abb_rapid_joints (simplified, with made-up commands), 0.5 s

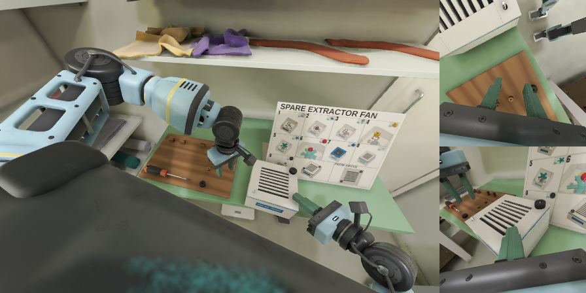R joints 4 23 -9 130 -122 55 -33, 392 -115 961, 56 75 -36, 80 -60 0, 0. L joints 113 34 -112 116 91 -72 -42, 388 134 972, -1 0 -100, -85 52 1, 40. Torso joints 495. Base. Camera 114 32 1418, 61 27 -74, 41 -91 0
T_ROB_R: MoveAbsJ [4.5,22.9,-9.2,130.3,-122.3,54.6,-33.0], v10, fine, tool0;
T_ROB_R: g_MoveTo 0.0;
T_ROB_L: MoveAbsJ [112.6,34.1,-111.9,116.0,90.9,-72.1,-41.6], v10, fine, tool0;
T_ROB_L: g_MoveTo 39.8;
Set_torso [495.3];
Set_base [0.0,0.0,0.0];

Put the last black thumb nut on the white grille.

T_ROB_R: MoveAbsJ [4.7,22.9,-9.4,130.1,-122.9,55.3,-32.6], v10, fine, tool0;
T_ROB_L: MoveAbsJ [111.0,42.7,-114.7,122.4,85.3,-70.9,-21.9], v150, fine, tool0;
Set_base [0.2,0.0,0.0];
